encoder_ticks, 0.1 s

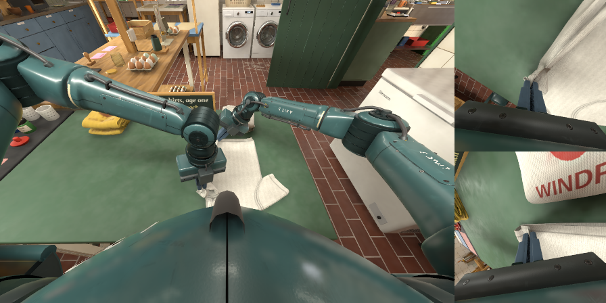R joints 75 18 -89 69 -77 53 41, 551 34 34, 4 59 -81, 1 -81 -59, 2. L joints 102 23 -110 121 96 -78 117, 315 74 75, -5 13 -99, 36 -92 -14, 4. Torso joints 369. Base. Head 0 50. Camera 106 0 472, 64 0 -77, 0 -100 0
2907,2257,1035,2831,1175,2654,2519,2,3210,2306,792,3430,3135,1161,3375,4,369,0,0,2048,2047,2616

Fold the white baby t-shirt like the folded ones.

2911,2253,1033,2830,1172,2656,2525,5,3211,2316,791,3438,3129,1162,3354,0,369,0,0,2048,2048,2616
